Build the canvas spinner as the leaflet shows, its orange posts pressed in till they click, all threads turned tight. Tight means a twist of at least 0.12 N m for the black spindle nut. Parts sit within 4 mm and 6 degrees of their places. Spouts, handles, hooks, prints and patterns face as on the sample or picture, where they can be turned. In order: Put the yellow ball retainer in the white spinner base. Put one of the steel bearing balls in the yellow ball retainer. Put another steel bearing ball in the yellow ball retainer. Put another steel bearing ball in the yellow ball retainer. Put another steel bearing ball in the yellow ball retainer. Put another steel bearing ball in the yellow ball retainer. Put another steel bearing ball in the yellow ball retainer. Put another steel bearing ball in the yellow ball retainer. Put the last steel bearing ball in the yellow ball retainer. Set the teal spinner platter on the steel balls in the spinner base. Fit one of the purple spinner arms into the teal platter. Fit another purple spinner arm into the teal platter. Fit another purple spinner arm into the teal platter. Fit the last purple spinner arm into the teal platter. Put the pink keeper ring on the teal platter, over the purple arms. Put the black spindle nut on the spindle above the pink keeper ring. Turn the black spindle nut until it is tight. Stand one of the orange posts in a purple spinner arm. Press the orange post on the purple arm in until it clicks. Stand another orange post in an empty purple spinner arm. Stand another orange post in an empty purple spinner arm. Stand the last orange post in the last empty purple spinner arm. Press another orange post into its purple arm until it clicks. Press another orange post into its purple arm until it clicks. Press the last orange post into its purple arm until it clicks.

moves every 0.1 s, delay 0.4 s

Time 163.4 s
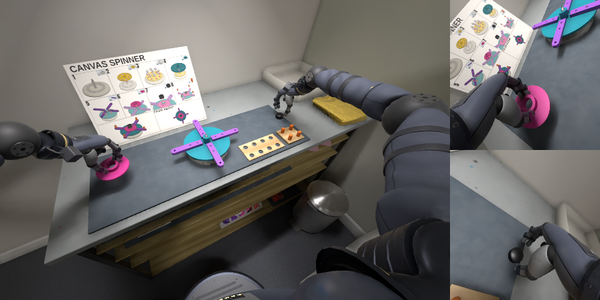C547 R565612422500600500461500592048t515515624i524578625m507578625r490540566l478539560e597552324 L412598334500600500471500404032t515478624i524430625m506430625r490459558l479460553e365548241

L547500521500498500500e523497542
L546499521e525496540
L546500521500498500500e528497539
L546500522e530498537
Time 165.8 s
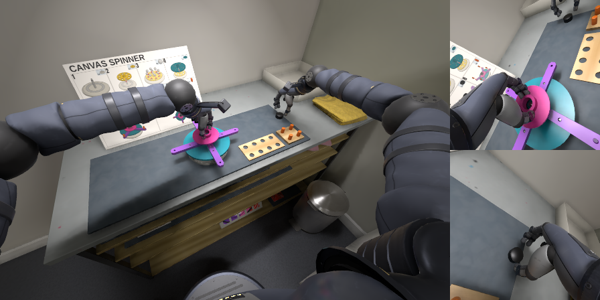C547 R565612421499600500461500592048t515515624i524578625m507578625r490540566l478539560e597552324 L482599367500600500481500402032t515478624i524430625m506430625r490458556l478459551e412545295

L500505499
L500504499
L500504500
hold
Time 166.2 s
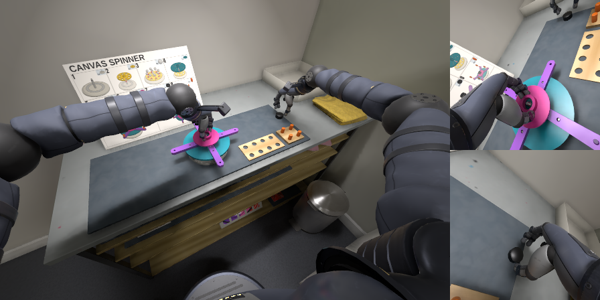C547 R565612421499600500461500592048t515515624i524578625m507578625r490540566l478539560e597552324 L482601367500600500481500402032t515478624i524430625m506430625r490458556l478459551e412547295

L500501500
hold
hold
R500504499
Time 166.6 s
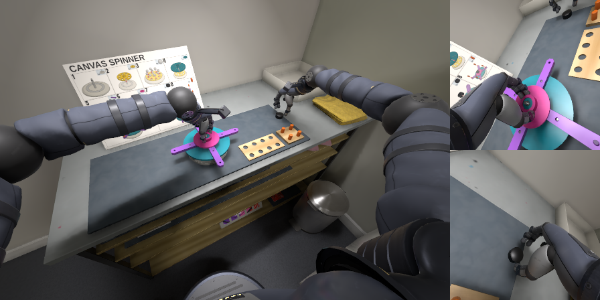C547 R565612421499600500461500592048t515515624i524578625m507578625r490540566l478539560e597552324 L482603367500600500481500402032t515478624i524430625m506430625r490458556l478459551e412548295

R499509500e498499502 Lt502481496i499510498r500499499l500499499
R499512500e497501502
R499511500
R500511499
R500508500
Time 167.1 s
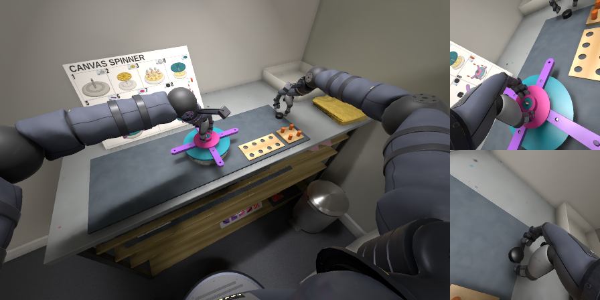C547 R565614421499600500461500592048t515515624i524578625m507578625r490540566l478539560e596552324 L482603367500600500481500402032t515478624i524430625m506430625r490458556l478459551e412548295

R500504500
hold
hold
Rt500504500i500496500m500495500 Lt502486497i499508498m500507498
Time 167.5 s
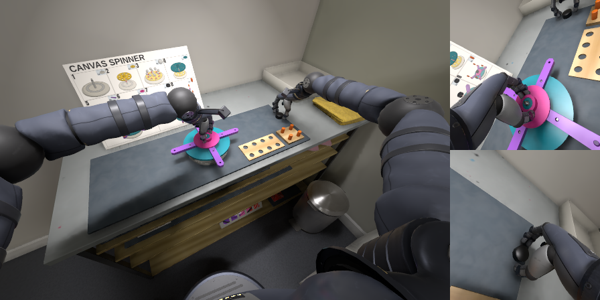C547 R565618421500600500461500592048t515515624i524578625m507578625r490540566l478539560e596553325 L482603367500600500481500402032t515477625i524430625m506430626r490457556l478458551e412548295

Rt500505500i500495500 Lt500495499i499503499m500502499
Rm500495500 Lt500501500i500499500m500499500
Rt500504500i500495500m500495500 Lt500502500i500498500m500498500
Rt500504500i500495500m500495500 Lt500503500i500497500m500497500
Rm500495500 Lt500504500i500496500m500496500
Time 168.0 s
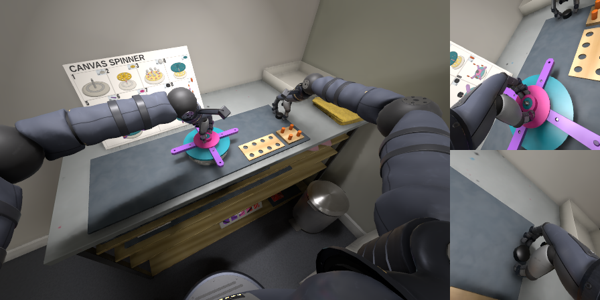C547 R565619421499600500461500592047t515515624i524577625m507578625r490540566l478539560e596554325 L482603367500600500481500402032t515478625i524430625m506430626r490457556l478458551e412548295

Rt500504500i500495500m500495500 Lt500506500i500494500m500493500r500502504l500502504
Rt500499500i500495500m500497500 Lt500504500r500501504l500501503
Rt500503500i499499500m500498499 Lr500502507l501502506
Rt501511498i499497499m500496498r500500498l501501498
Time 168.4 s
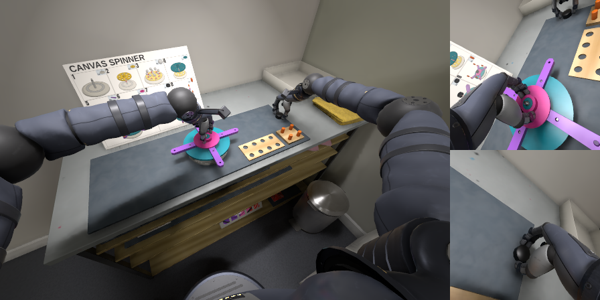C547 R565619421499600500461500592035t515521624i524571625m506571625r490540566l478539560e596554325 L482603367500600500481500402037t515480625i524428625m506428626r490457556l478458551e412548295

Rt502520496i499495498m499493497r500500497 Lr500500504l500500503
Rt501520495i499492498m499492497l501501497 Lr500500502l500500502
R500498500t501519495i499490498m499490497r500500497 L499499499r500500502l500500502
R500492500500499499500r500500497l501500498 L499492499t500499500l501501502
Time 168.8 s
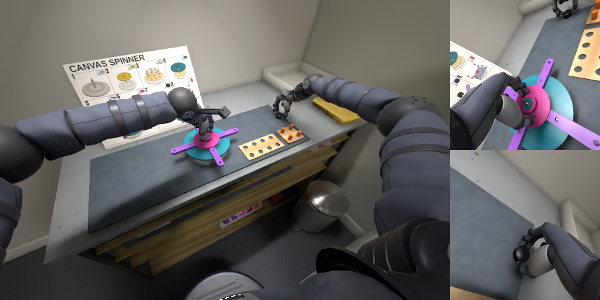C547 R565619421499600500461500592032t515520625i524568626m506568625r490540566l478539560e596554325 L482603367500600500481500402048t515485625i524422625m507421626r490459561l478460555e412548295

R500483500l500500498 L500484500r500500502e501489500
R500470499500497500500r500500497l500500498 L500478500e500486499
R499459498500494500500 L500472499500499500500e501484499
R492454495500492500500t500518495r500501497l500501498 L499463498500497500500e501480498
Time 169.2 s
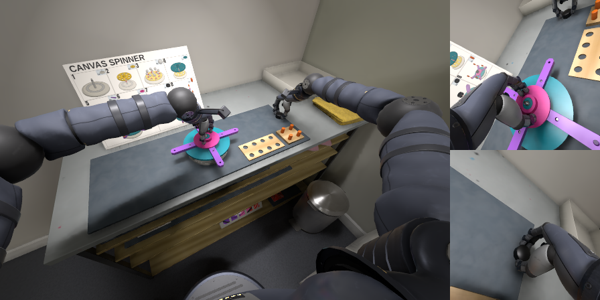C547 R565619421499600500461500592029t516524624i524568625m506568625r490540563l479540557e596554325 L482603367500600500480500402049t515485625i524422625m507421626r490459564l478460558e412548295

R483456489500491500500 L495456497500495500500t500501500i500499500e499476496
R471470481500490500500 L482460489500494500500e487478490
R460486474500491500500r500501498l500501498 L469470480500493500500e473484483
R455495471499492500500 L459484474500493500500e463491477
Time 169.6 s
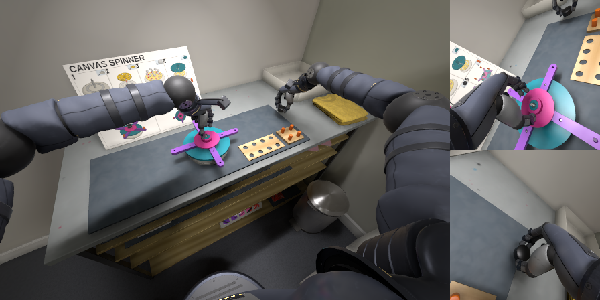C547 R565607421500600500456500590028t516524624i524567626m506567625r490540560l479540554e597549324 L482594367500600500481500402048t515485625i524422625m507421626r490459566l479461559e412543294

R454498470499492500500 L455495471500494500500e460495473
R454500470500492500500r500501499 L454501470499495500500e460498470
R455500471500492501500 L454501470499495500500
R455500471500492501500 L455500471500495500500
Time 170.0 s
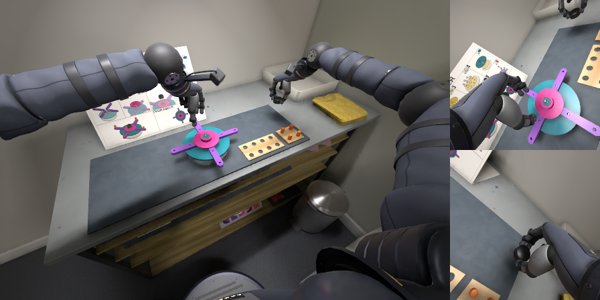C547 R553594414500600500444500583028t515524624i524567626m506568625r490541558l478541553e599544322 L475578362500600500490500401049t515485625i524421625m507421626r490459566l479461559e406534290

R455500470500492500500 L455500471500494500500
R454499470500492500500e490494506 L454500471499494500500
R455499470499492501500e488493507 L454500470499495500500
R455500470499492500500e486494508 L454500470499495500500
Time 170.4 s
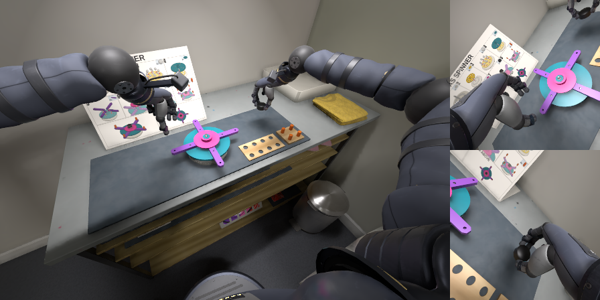C547 R534594401500600500435500576028t515524624i524567626m506568625r490542556l478542551e600542321 L455577350500600500498500400049t515485625i524421625m507421626r490459566l479461559e389533277

R455500471500492500500e482495510 L455500471499495500500
R455500471500492500500e481495510 L455500471499494500500
R456500471500492501500e478496511 L455500471500494501500
R457499472500492501500e476496511 L457500472500495501500
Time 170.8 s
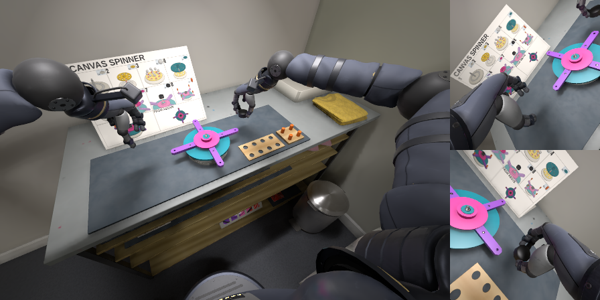C547 R512594386500600500425500566028t515524624i524567626m506567625r490542556l478542551e594539325 L433577335500600501508501400049t515485625i524421625m507421626r490459566l479461559e372536255

R462500474500493500500e476496510 L461501474499496500500
R473504482500496500500e482498507 L472503482499497500500
R485507490500497500500 L484506490500498500500
R494506496 L495505497
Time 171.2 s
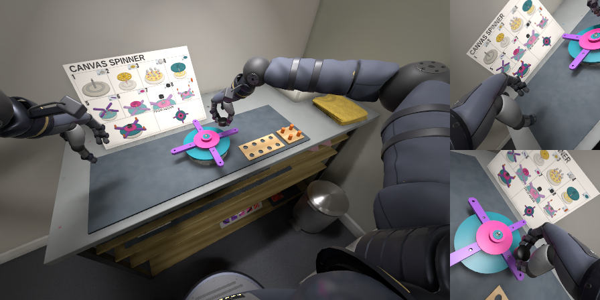C547 R494594375500600500419500558028t515524624i524567626m506568625r490542556l478542551e587538328 L416577324500600501515500401049t515485625i524421625m507421626r490459566l479461559e365539239

L500502500
hold
hold
Rt500517496i498490497r499501499
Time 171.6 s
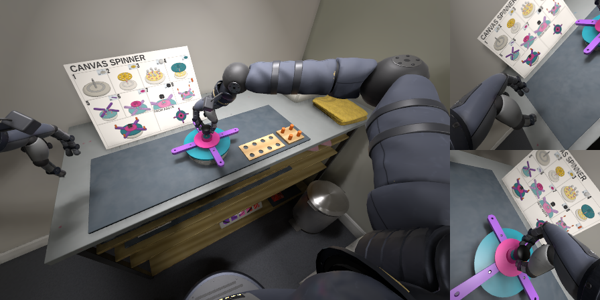C547 R482595367501600500414500551028t515524624i524567626m506568625r490542556l478542551e579537332 L403579315501600500520500402049t515485625i524421625m506421626r490459566l479461559e363543224

R501502501
R501504501
R501506500
R500506499
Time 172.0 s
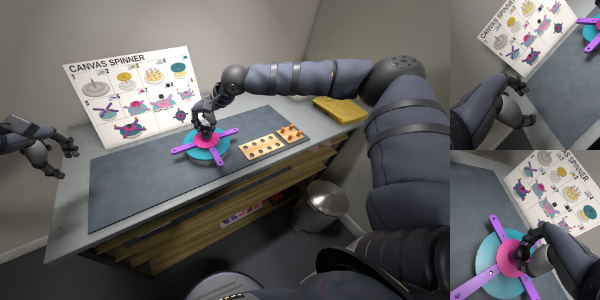C547 R482596366500600500414500551028t515524624i524567626m506567625r490542556l478542551e579537332 L403579315500600500520500402049t515485625i524421625m507421626r490459566l479461559e363543225

R500505499
R500506500
R500500500500500500500
hold
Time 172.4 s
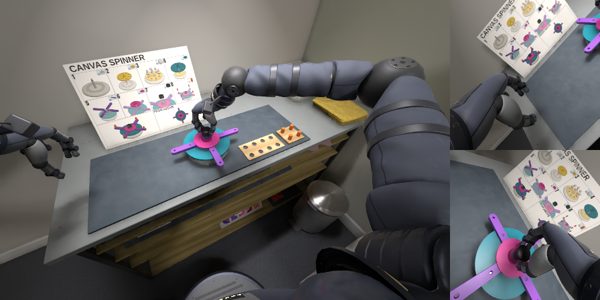C547 R482597367500600500414500551029t514524624i523567625m505567625r489543556l478542551e579538332 L403579315500600500520500402049t515485625i524421625m507421626r490459566l479461559e363543225

hold
hold
hold
hold
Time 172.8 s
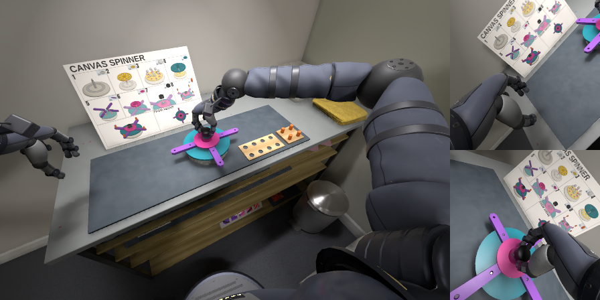C547 R482597367500600501414500551029t514523624i523566625m505567625r489543556l478542551e579538332 L403579316500600500520500402049t515485625i524421625m507421626r490459566l479461559e363543225

Ri499492498m501491497
R500497500499500500500t501513497i499494499m501494498
R500494500
R500494500
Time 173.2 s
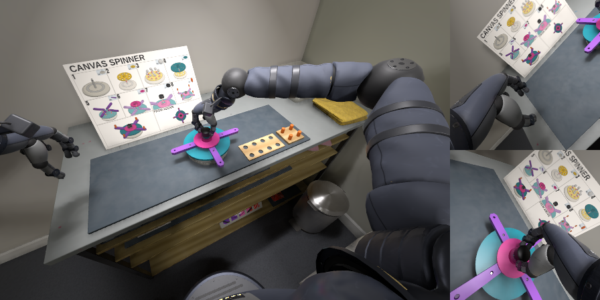C547 R482597367500600501414500551028t514523624i523566625m505567625r489543556l478542551e579538332 L403579316500600500520500402049t515485625i524421625m507421626r490459566l479461559e363543225

hold
hold
hold
R500501500
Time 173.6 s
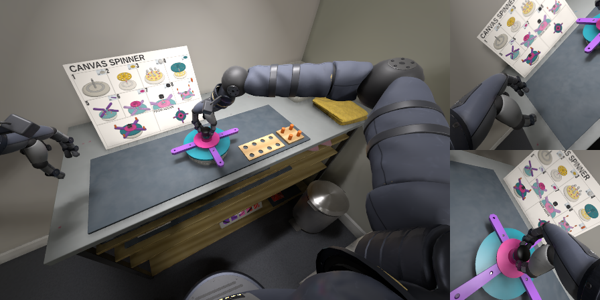C547 R482596367500600500414500551029t514523624i523567626m506567626r489543556l478542551e579538332 L403579315500600500520500402049t515485625i524421625m507421626r490459566l479461559e363543225

R500503500
R500505500
R500506500
R500506500
R500505500
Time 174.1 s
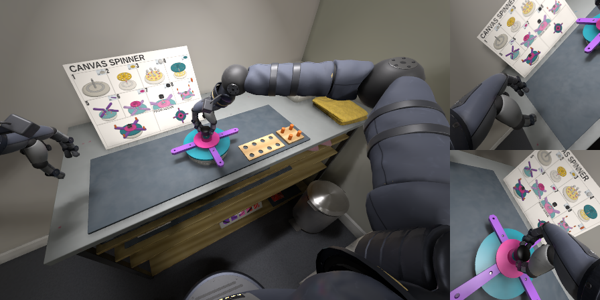C547 R482596367500600500414500551029t514523624i523567626m506567626r489543556l478542551e579538332 L403579315500600500520500402049t515485625i524421625m507421626r490459566l479461559e363543225

R500504500
hold
R501500500
hold
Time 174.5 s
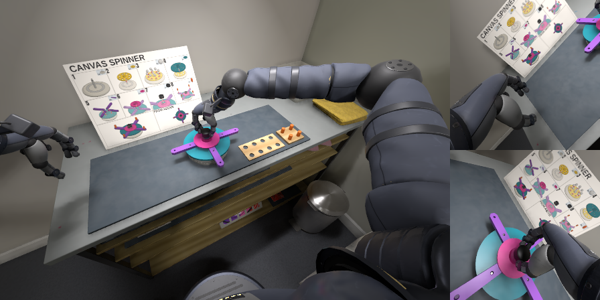C547 R482599367500600500414500551029t514523624i523567626m506568626r489543556l478542551e579539332 L403579316500600500520500402049t515485625i524421625m507421626r490459566l479461559e363543225

hold
R501501500
R501502500500503499500
R501503500500517499500t502514497i499493498m500493498
R500502500500531500500t502516497i499492498m500492498
R500502500500539500500t502519495i499491497m499491497
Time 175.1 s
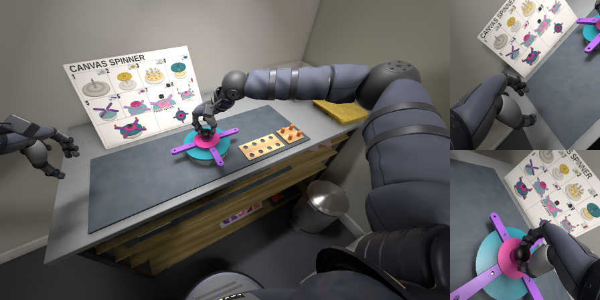C547 R482599367500600500414500551029t514523624i523567626m507567625r489543556l478542551e579540332 L403579316500600500520500402049t515485625i524421625m507421626r490459566l479461559e363543225

R500502500499546499500
R500502501499551499500
R500501501500554500500m500491497
R500501501501555500500e450496506
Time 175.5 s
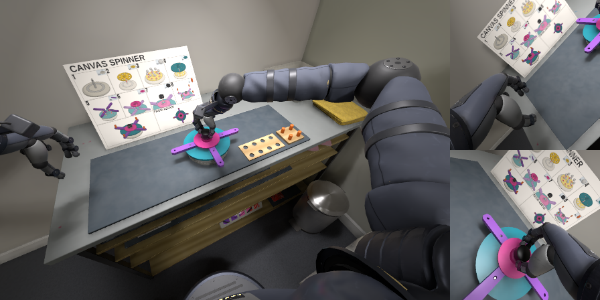C547 R482599367499600500434499575029t514523624i524567625m507567625r489543556l478542551e576537333 L403579316500600500520500402049t515485625i524421625m507421626r490459566l479461559e363543225

R500500501500556499500
R499500501500556499500
R499500500500555500500e448497497
R500500501500555500500e452492493
